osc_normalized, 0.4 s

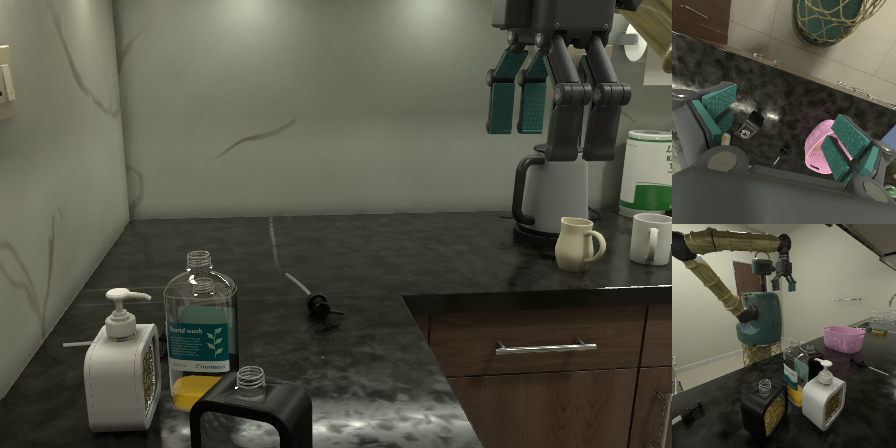R 516 -155 371, 1 -3 -100, -3 100 -3, 112. Camera 750 376 455, -11 -96 -27, -99 11 0

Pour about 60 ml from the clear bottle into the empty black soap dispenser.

[0.053, -0.073, -0.067, -0.303, -0.061, 0.245, -1.00]
